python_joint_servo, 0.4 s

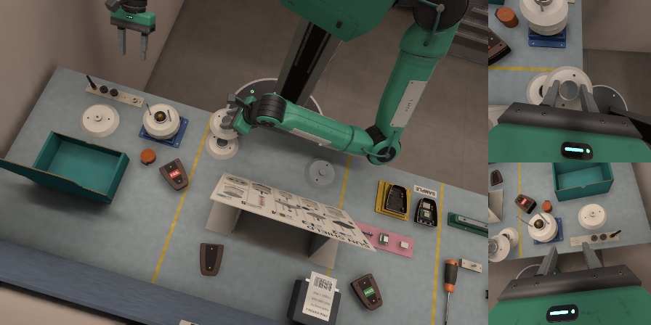R joints 14 94 -38 131 -123 38 35, 468 -397 201, 54 20 -82, 32 -95 -2, 51. L joints 29 19 -59 112 -135 74 -14, 435 -77 84, 9 -57 -82, -99 -15 0, 41. Torso joints 776. Base. Camera 849 134 1030, -32 -9 -94, -54 84 11
right.servo_j([0.250, 1.643, -0.665, 2.285, -2.149, 0.663, 0.616])
right.gripper.move(0.051)
left.servo_j([0.504, 0.336, -1.030, 1.957, -2.360, 1.293, -0.251])
left.gripper.move(0.041)
torso.move(0.776)
base.move(0.000, 0.000, 0.000)

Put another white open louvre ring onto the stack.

right.servo_j([0.249, 1.640, -0.666, 2.283, -2.152, 0.662, 0.617])
left.servo_j([0.521, 0.322, -1.007, 1.945, -2.342, 1.317, -0.252])
left.gripper.move(0.031)
torso.move(0.777)
